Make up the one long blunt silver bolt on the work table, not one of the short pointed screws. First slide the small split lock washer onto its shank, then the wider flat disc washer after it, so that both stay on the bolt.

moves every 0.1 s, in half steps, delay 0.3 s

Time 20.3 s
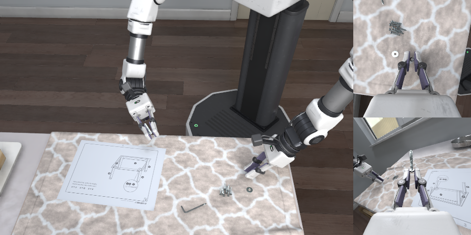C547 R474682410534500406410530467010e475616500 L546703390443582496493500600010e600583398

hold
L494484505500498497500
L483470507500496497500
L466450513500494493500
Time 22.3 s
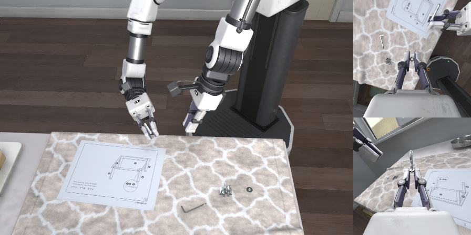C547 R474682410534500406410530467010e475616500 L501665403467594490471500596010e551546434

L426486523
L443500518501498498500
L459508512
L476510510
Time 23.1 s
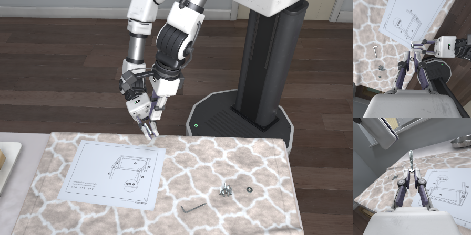C547 R474682410534500406410530467010e475616500 L478661409473596489466501594010e534550451

L500498503
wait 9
L502500501
hold
hold
hold
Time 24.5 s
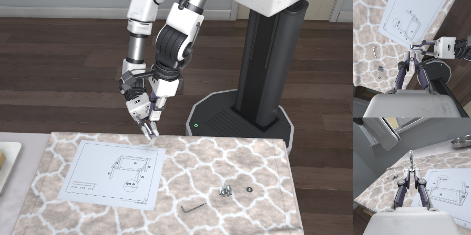C547 R474682410534500406410530467010e475616500 L478661409473596490466501594010e533550450

L494500501
L485504497
L471510492
L464512489
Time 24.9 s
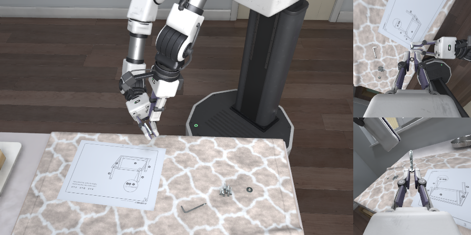C547 R474682410534500406410530467010e475616500 L478661409473596490466501594010e533551450

L468512489
L477508494
L490502497
hold
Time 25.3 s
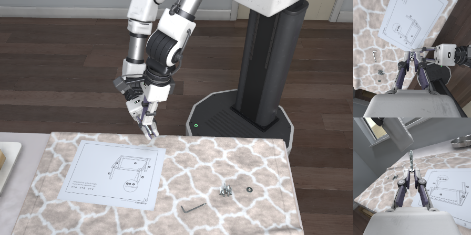C547 R474682410534500406410530467010e475616500 L471664406473596490466501594010e530557448

hold
hold
L500498503
L500500503
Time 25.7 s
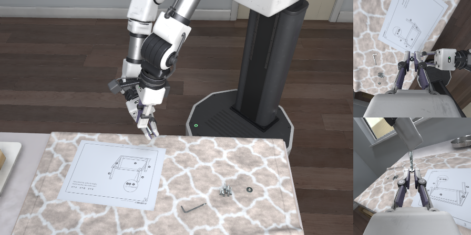C547 R474682410534500406410530467010e475616500 L470664406473596489466501594010e530558448

L502502504
L502504504
L502506504
L502506504
L505506504
L506510505
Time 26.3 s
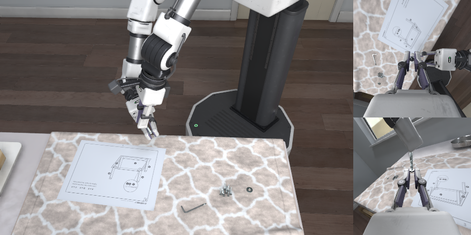C547 R474682410534500406410530467010e475616500 L470665406473596490466501594010e530559448

L505510504
L505510504
L505508504
L505508504
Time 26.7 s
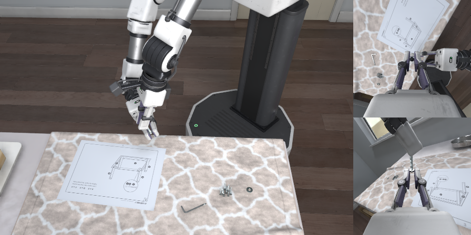C547 R474682410534500406410530467010e475616500 L470667406473596490466501594010e529559448

L505508504
L505510504
L505510504
L505510504
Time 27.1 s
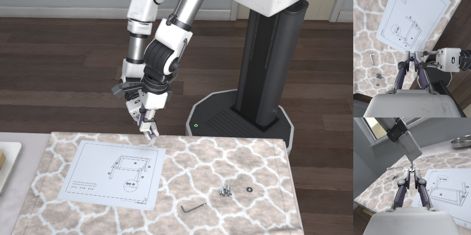C547 R474682410534500406410530467010e475616500 L471669406473596489466501594010e529560447

L505510504
L505510504
L505510504
L505510504
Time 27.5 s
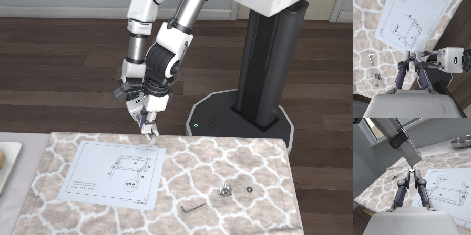C547 R474682410534500406410530467010e475616500 L472672407473596490466501594010e529562446

L505510504
L505506504
hold
hold
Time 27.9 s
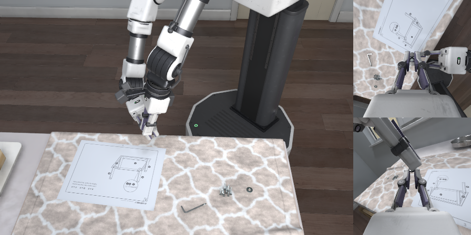C547 R474682410534500406410530467010e475616500 L472674407473596490466501594010e528563446

hold
L502498501500500500510
L502498501500500500509
hold
L502498504
